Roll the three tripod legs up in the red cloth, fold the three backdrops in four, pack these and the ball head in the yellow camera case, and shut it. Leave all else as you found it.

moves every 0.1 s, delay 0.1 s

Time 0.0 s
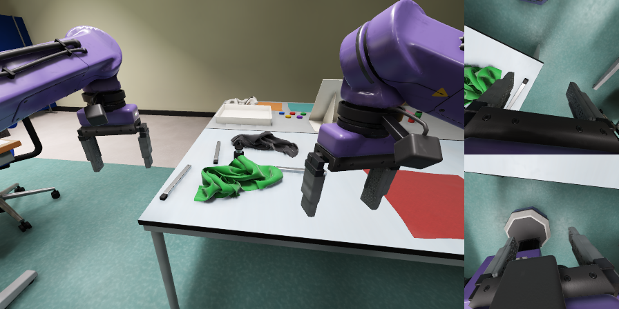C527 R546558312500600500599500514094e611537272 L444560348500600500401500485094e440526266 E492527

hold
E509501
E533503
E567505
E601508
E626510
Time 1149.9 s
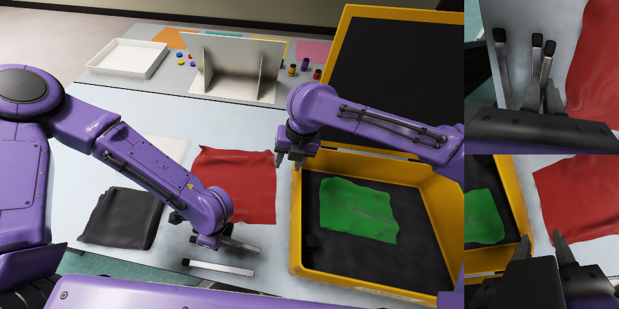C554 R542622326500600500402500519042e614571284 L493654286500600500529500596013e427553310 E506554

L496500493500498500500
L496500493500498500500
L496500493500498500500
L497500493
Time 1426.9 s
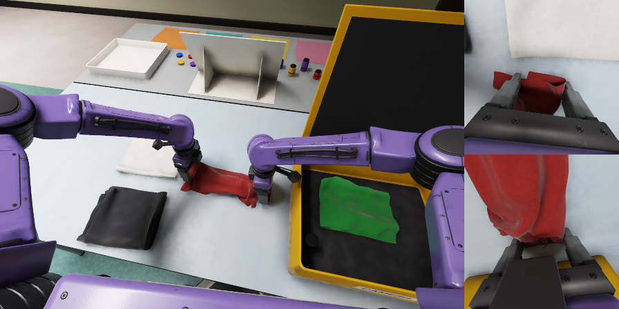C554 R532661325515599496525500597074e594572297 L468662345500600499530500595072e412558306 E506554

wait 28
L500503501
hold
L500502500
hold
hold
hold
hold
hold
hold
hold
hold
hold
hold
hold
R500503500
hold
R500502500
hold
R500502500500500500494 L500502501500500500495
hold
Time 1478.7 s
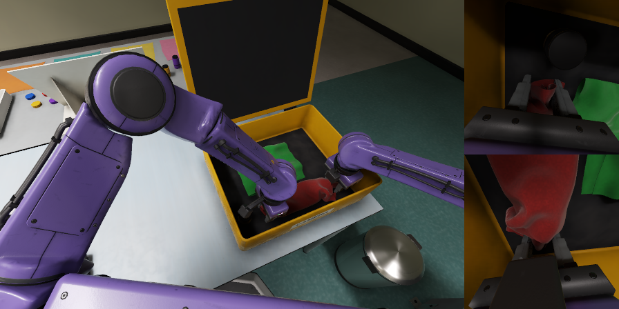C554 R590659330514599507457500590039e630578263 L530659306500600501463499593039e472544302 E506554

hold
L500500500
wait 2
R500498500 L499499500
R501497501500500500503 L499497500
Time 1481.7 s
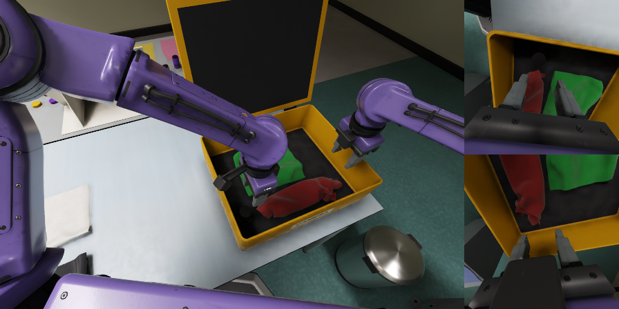C554 R584624334508600504466499594049e629566264 L517626307500600500466500594050e448525296 E506554

R472498492500508501503 L483497511500508500500
R463497488500511501500 L478496515500511500500
R456497487500513502500 L474496517500513500500e469507505
R453496485500514502500 L471495518500513500500e467509504
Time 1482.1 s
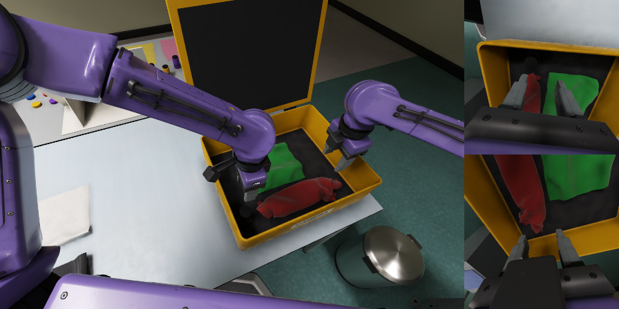C554 R575624331507600503475499597052e627565267 L512625311500600500474500597050e443525297 E506554

R452496485499514502500 L470495519500513500500
R452496484499515502500 L470495520500514500500
R452496485499515502500 L471495519500514500500
R451496485500515502500e480488521 L471495519500514500500
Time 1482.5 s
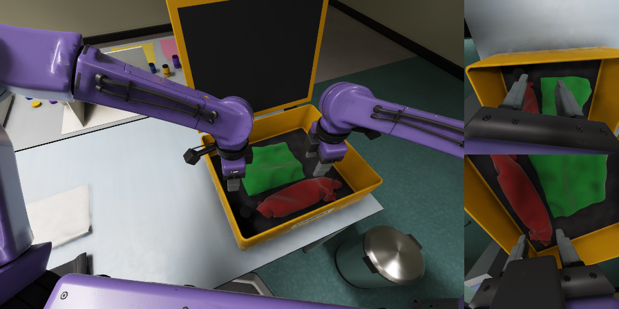C554 R559622326506600501491499600052e623561273 L503623317500600500489501599050e432528298 E506554

R451496485500514502500 L471495519501514500503
R451496485500514502500 L471495519500514501500
R452497485500514503500 L470495520500514501500
R452497485500514503500e473488520 L470495520500514501500e472512497
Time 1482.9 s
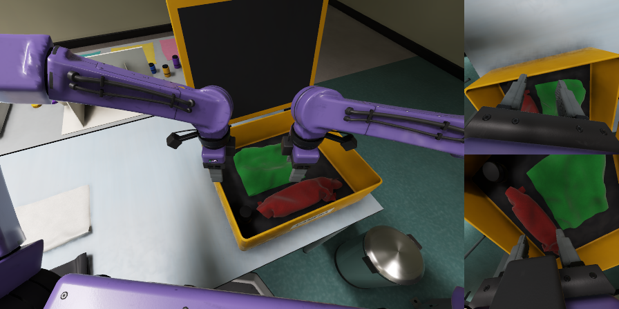C554 R543621321504600501508499600052e615557280 L493621323500600500506500600053e423531297 E506554

R452496485500514503500e471489519 L471495519501513500500
R455496486500513502500e471490518 L473496517501512500500
R460497487499512502500 L476496515500511500500
R470498490500509502500 L482497512500509500500
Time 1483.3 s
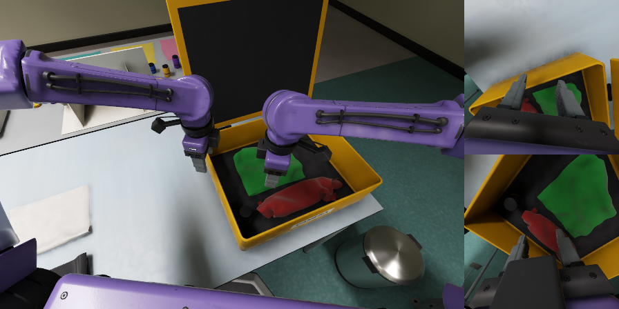C554 R528620317502600500523499597052e606553287 L484620329500600500520500598053e414535296 E506554

R480498494500507502500 L488498509500506500500
R489499497
hold
hold
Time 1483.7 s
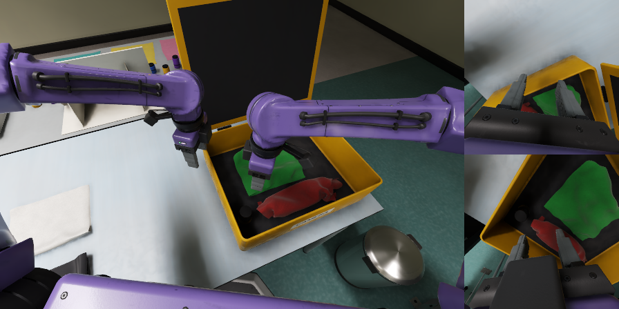C554 R521619315500600500531500595052e600550289 L480619332500600500527500596053e410537295 E506554

R500500499
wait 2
B500500502
B500500508
B500500518
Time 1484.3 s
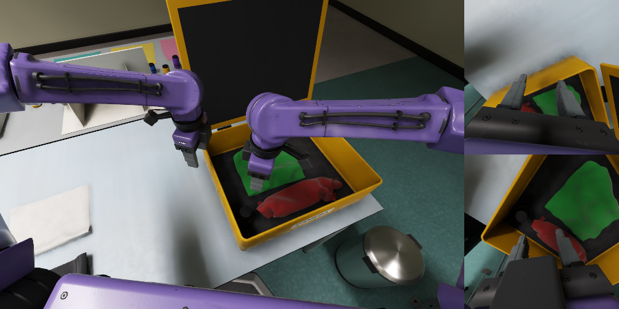C554 R521619314500600500531500595052e600550289 L480619332500600500527500596053e410537295 E506554

B500500529
L498500500 B500500539
R498500500 B500500549
B500500557
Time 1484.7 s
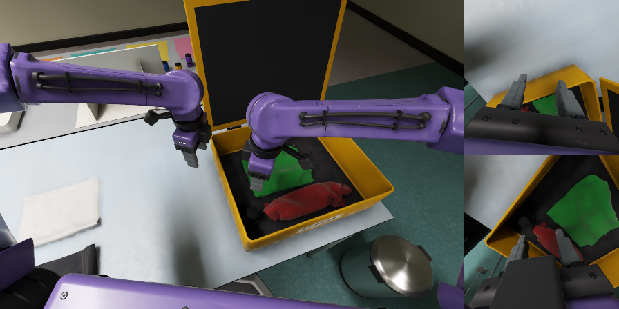C554 R521619314500600500530500595052e600550289 L480619332500600500527500596053e409537295 E506554

B500500564
B500500570
L499499499 B500500576
B500500581
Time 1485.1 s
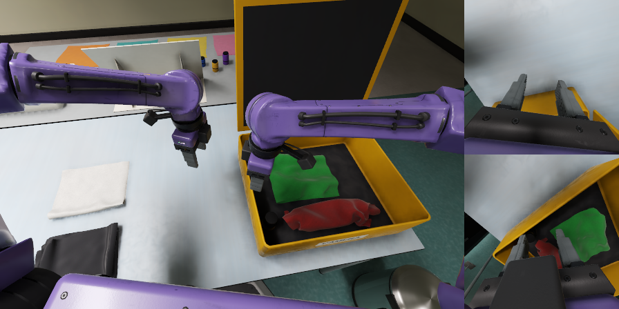C554 R521619314500600500530500595052e600550289 L479619332500600500527500596053e409537295 E506554

R499499500 B500500584
B500500586
R499499500500499500500 B500500586
R500500500 L500500500 B500500586
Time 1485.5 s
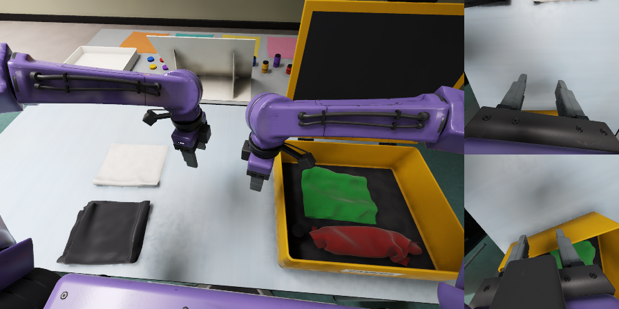C554 R521619315500600500530500595052e600550290 L479619332500600500527500596053e409537295 E506554

B500500584
B500500582
B500500577
B500500572
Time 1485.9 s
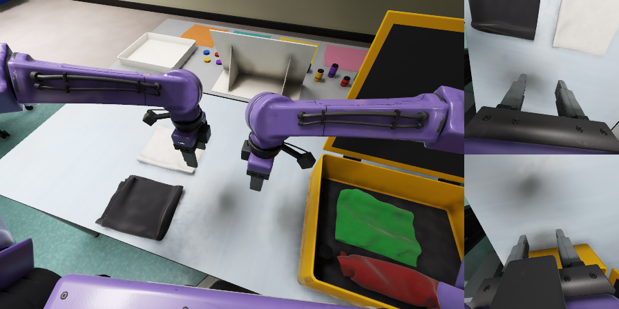C554 R521619315500600500530500595052e598550292 L479619332500600500527500596053e407537292 E506554

B500500566
B500500559
R501500499 B500500550
L501500500 B500500540
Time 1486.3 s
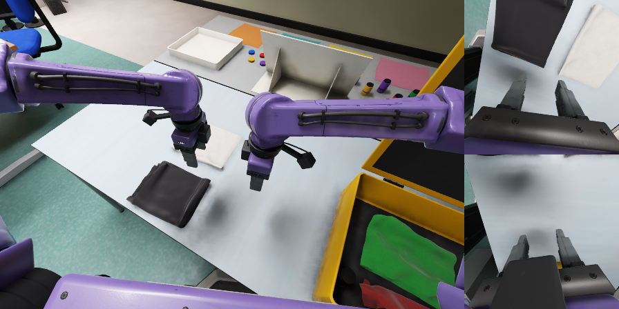C554 R521619315500600500530500595052e600550290 L479619332500600500527500596053e409537295 E506554

R502500500500501500500 B500500531
B500500522
R501500500 B500500512
L502500500
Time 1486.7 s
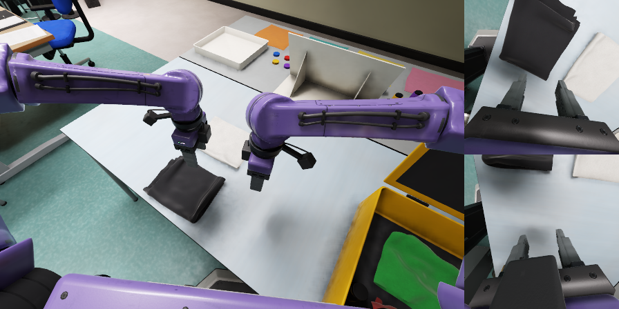C554 R521619315500600500530500595052e600550290 L479619332500600500527500596053e409537295 E506554

R501500499
hold
hold
hold
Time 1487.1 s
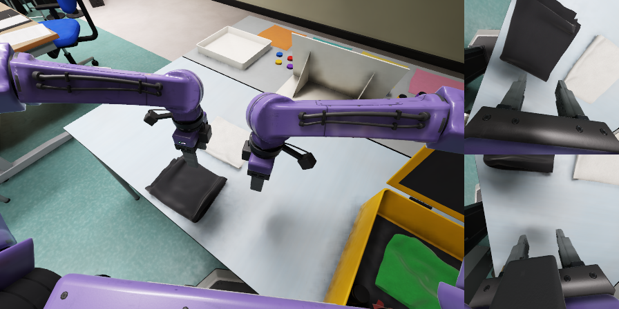C554 R521619314500600500530500595052e600550289 L480619332500600500527500596053e410537295 E506554

R499500501 L500500501
R498501505 L499501505500501500500
R496502510501501500500 L498502512500502500500
R492504521501503499500 L495504524501503500500
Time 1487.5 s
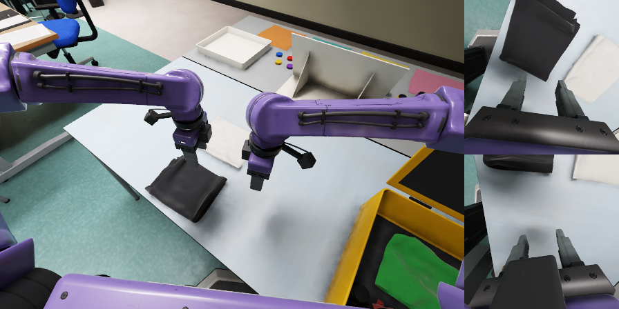C554 R521620315500600500531500595052e600550290 L480619333500600500527500596053e410537295 E506554

R488506532502505499500 L492506535502505499500
R484509541502506499500e474508515 L490509546502507499500
R482512546503507499500e472512516 L489512551503508499500
R482515547503508499500e468515517 L490515552503509499500
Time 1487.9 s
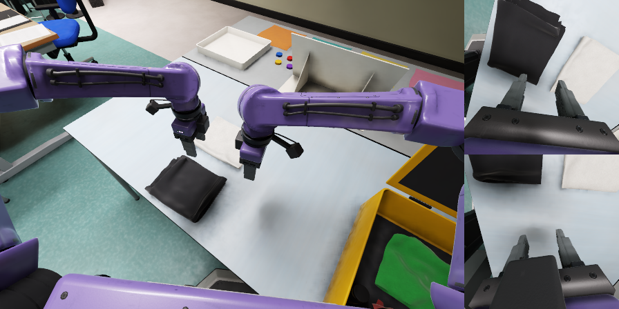C554 R517622325501600501535498594052e594551293 L477621344501600501533498594053e411540298 E506554

R483517545503508499500e468515515 L490517550503509499500
R484518542503508499500e469515513 L491519547503509498500
R486520538504508499500e471515511 L492520543504509498500
R488521533504508499500e473516510 L494521537504509498500
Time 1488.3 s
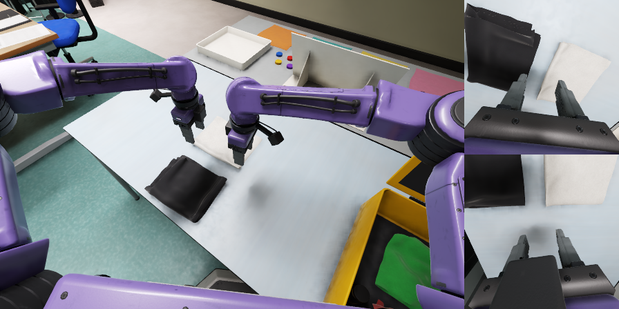C554 R512627340503600504543496590052e584556298 L474627360503600504542496591053e414547303 E506554

R489522529504508499500 L495523532504509499500
R491523525503507499500 L497524527503508499500
R492525522503506499500 L498525524503506499500
R493528519 L498528521502505499500
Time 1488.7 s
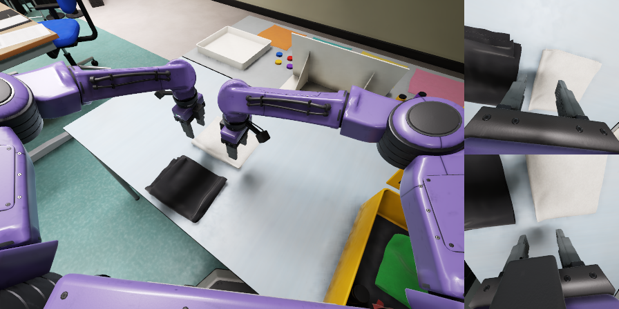C554 R508634349505600506551492586052e575561301 L473634371505600506551492586053e417554307 E506554

R493530516502503500500 L499530518502504500500
R495530512502503500500 L499531514502503500500e509521508
R496529509 L500528511502503500500e506521506
R498523506502502500500 L500522506
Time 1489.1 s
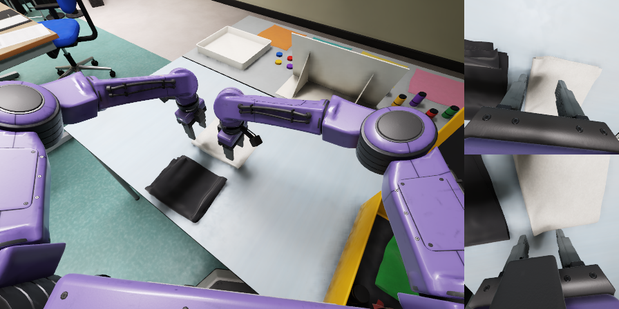C554 R506644354506600508554490583052e569566302 L472644376505600508554491583053e420560310 E506554

R498516503 L501515503
R500508502501501500500 L500508501
hold
R500501500 L500501500
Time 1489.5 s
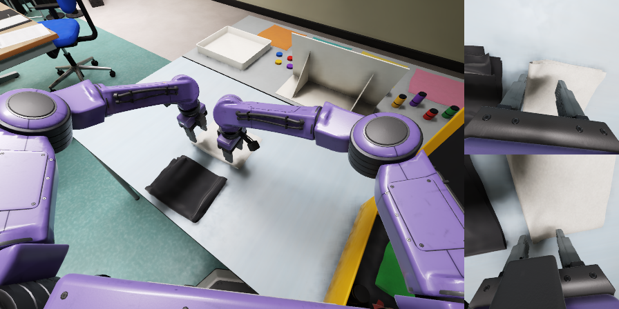C554 R506649355506599509555489583052e567570302 L472649378506599509556490582053e421564311 E506554

hold
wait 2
R500502499 L500502499
R500505499 L501505499
R500510499e501509500 L500511498
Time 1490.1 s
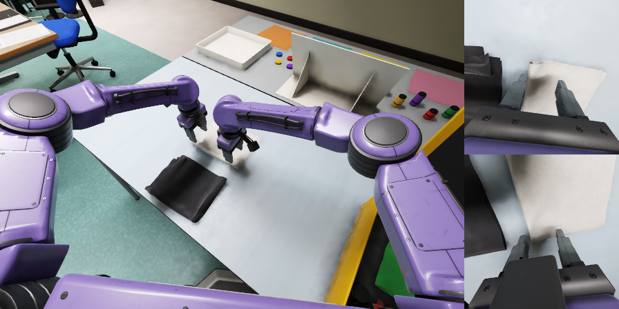C554 R506650355506599509556489582052e566570303 L472649378505599509556490582053e421565311 E506554

R499514499 L501515498
R499517499 L500518498500500499500
R499518498 L501518498
R500517498500500501500 L500517499
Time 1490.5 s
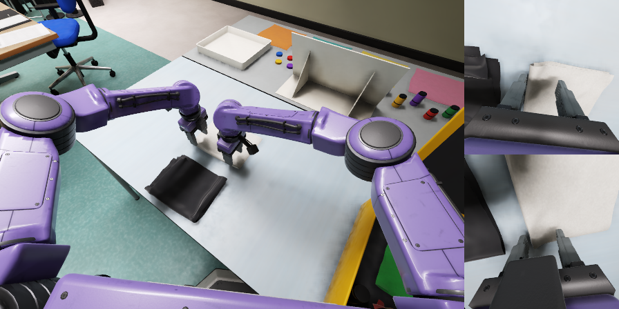C554 R505654355506599509556489582052e566572303 L473654377506599509556490582053e422566311 E506554

R500515499 L500515499
R500512500 L500512500
R500509500 L500509500
R500505500
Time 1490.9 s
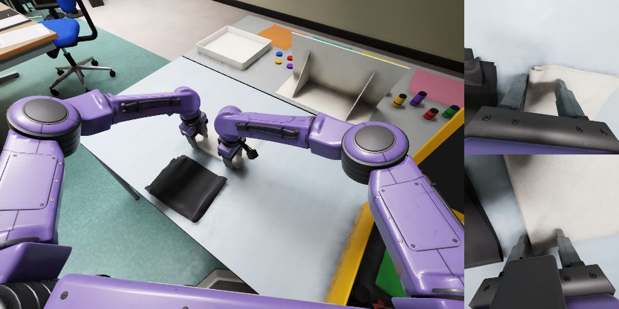C554 R505659355505599509556490582052e566575303 L473659377506599509555489583053e422569312 E506554

R500503500 L500503500
hold
hold
hold
hold
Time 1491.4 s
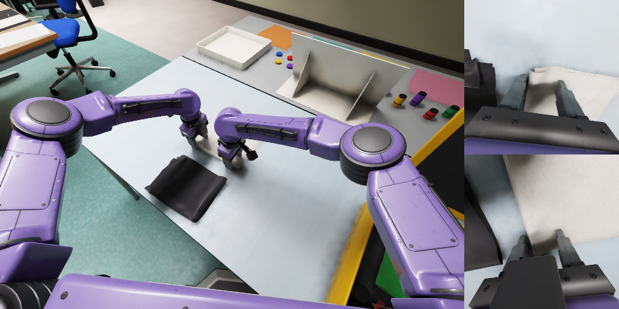C554 R505660355505599509556490582052e565576303 L473660377506599509555489583053e423570312 E506554

R500501500 L500501500
R501502500 L500502500
R501504500 L500504500
R501504500 L500504500
R500504500 L500504500
R500505500500500500494 L500504500500500500493
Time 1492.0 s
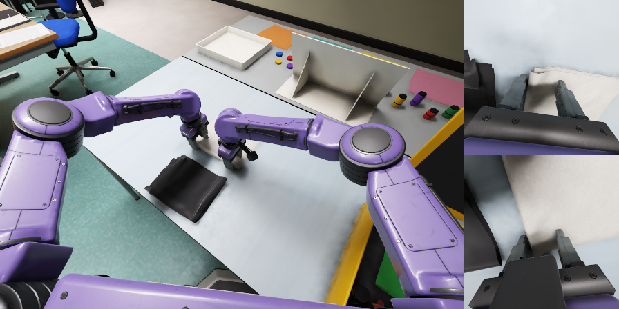C554 R505660355505599509556490582051e565576303 L473660377506599509556489582052e423570312 E506554

hold
R501504501
hold
R501504501500500499494 L501504501500500500494
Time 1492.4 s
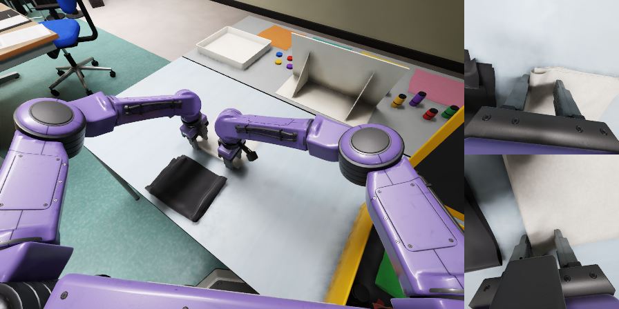C554 R505661355505600509556490582045e565577303 L473661378506599509556489582045e423570313 E506554

hold
hold
L500503501500500499497
L500503501500500499490
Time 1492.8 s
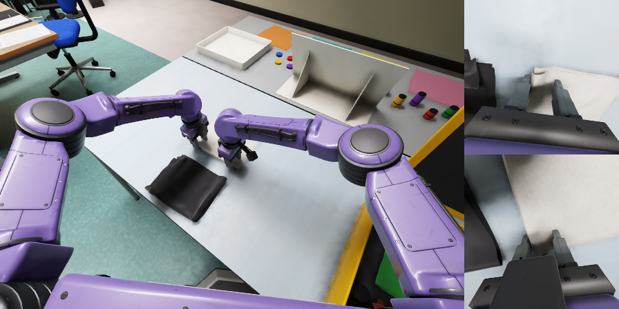C554 R505661355505600508556490582039e565577303 L473661378506599509556490582040e424570313 E506554

hold
R501503502500500500497 L500503501500500500509
R501503502500500500509
R501504502
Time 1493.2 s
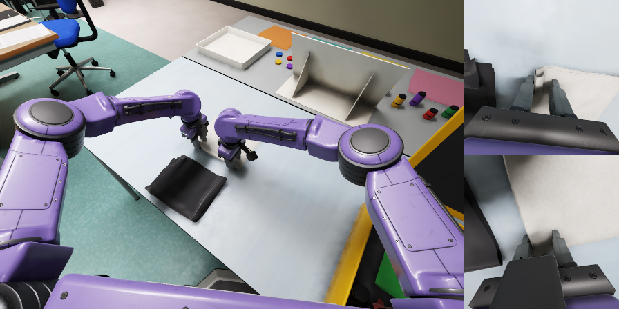C554 R505661355505600508556490582038e565577303 L473661377506599509556489582030e423570313 E506554

L500504501
R500504501501500499494 L500504501500500500494
hold
hold
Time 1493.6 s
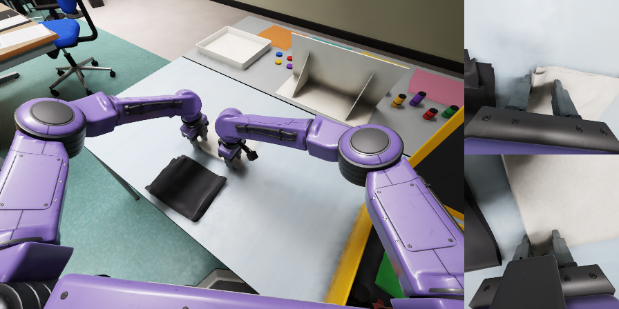C554 R505661355505600508556491582034e565577303 L473661378506599509556490582035e424570313 E506554

hold
hold
hold
hold
hold
hold
hold
R500503501
hold
R500504501
hold
hold
hold
hold
hold
L500504501
hold
hold
hold
hold
hold
hold
L500503501
hold
L500504501
hold
hold
hold
hold
hold
hold
hold
L500503501
hold
L500504501
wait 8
L500503501
hold
L500504501
hold
R500504501500500500494 L500504501500500499493
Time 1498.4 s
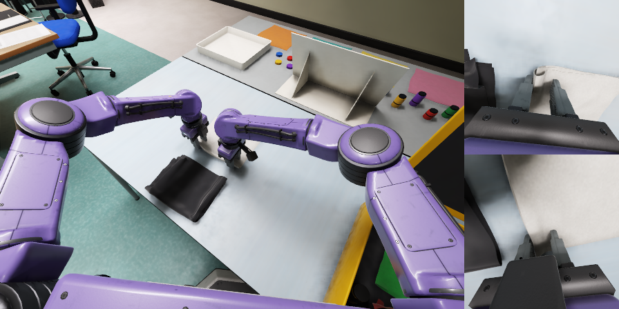C554 R505661355505599509556490582033e565577303 L473661377506599509556489582033e424570313 E506554

hold
hold
R500503501500500500497
R500504501
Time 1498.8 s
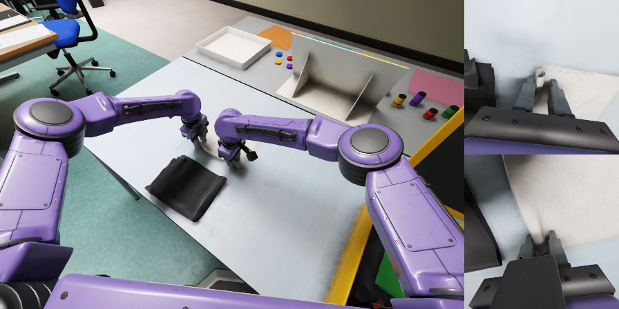C554 R505661355505599509556490582024e565577303 L473661378506599509556489582026e423570313 E506554

hold
R500504501500500500495 L500503501500500500494
hold
L499504501499500500497
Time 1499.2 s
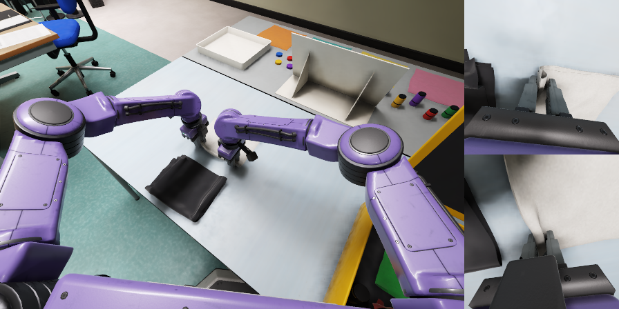C554 R505661355505599509556490582020e565577303 L473661378506599509556489582021e423570313 E506554

hold
R501504501500500500493 L500504501499500500495
hold
R501504501499500500494 L500504501500500500494
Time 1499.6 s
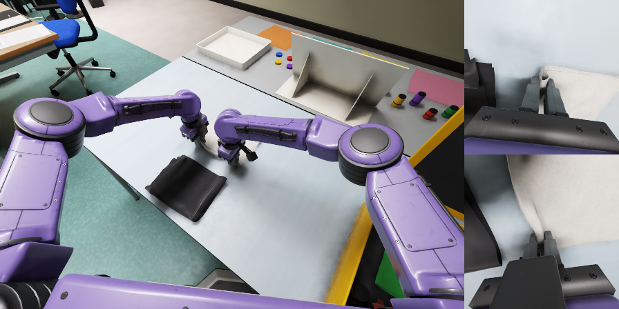C554 R505661355505599509556489582014e565576303 L473661378506599509556489582014e423570313 E506554

hold
R501505502499500500494 L499505501499500500495
R501505501499500500494 L499505501499500500495
R501505502500500500495
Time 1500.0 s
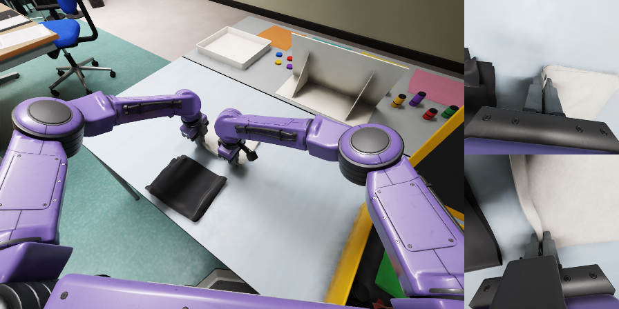C554 R505661356505599509556490582010e565576304 L473660378507599509555488582008e423570313 E506554

R501505502499500499495 L499506501
R501505502500500499495 L499505501
hold
hold
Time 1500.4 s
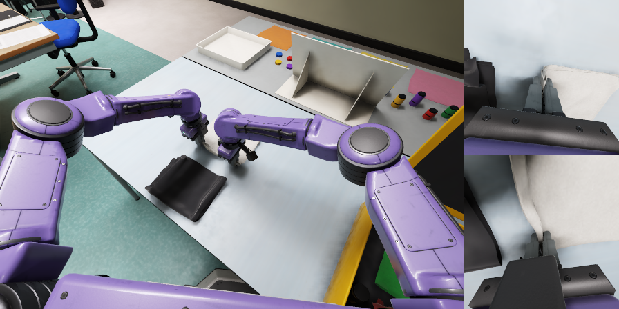C554 R505661356506599509556489582010e564576304 L473660378507599509555488582007e423570313 E506554

hold
R501504501499500500500
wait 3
L499505501
R501502502 L499503501
R501499502 L499500502
R501495503 L500497502
